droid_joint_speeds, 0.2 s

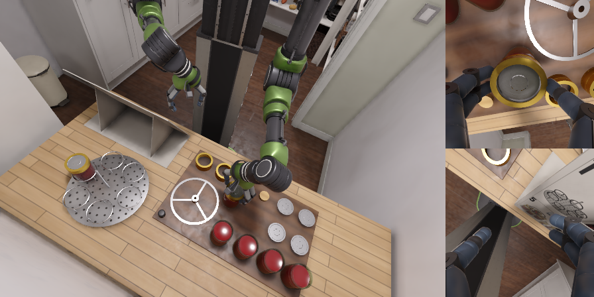R joints -33 -33 136 41 -99 99, 183 -69 231, 0 0 -100, 53 -85 0, 77, tips 0 -48 146, 12 47 147, -12 47 147. L joints 5 -6 96 34 -111 60, 392 192 111, 3 0 -100, -51 -86 -2, 64, tips 0 41 145, 12 -41 147, -12 -41 147. Torso joints 807. Base. Camera 703 122 800, -56 -2 -83, -26 95 15

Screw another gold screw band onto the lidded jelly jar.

[-0.16, 0.58, -0.52, 0.22, -0.28, -0.03, 0.39, 0.000, 0.000, 0.000, 0.000, 0.000, 0.000, 0.000, 0.000, 0.000, 0.00, 0.01, -0.03, 0.00, 0.01, -0.01, 0.49, 0.000, 0.049, 0.004, 0.000, -0.043, 0.005, 0.000, -0.046, 0.005, 0.000, 0.000, 0.000, 0.00]
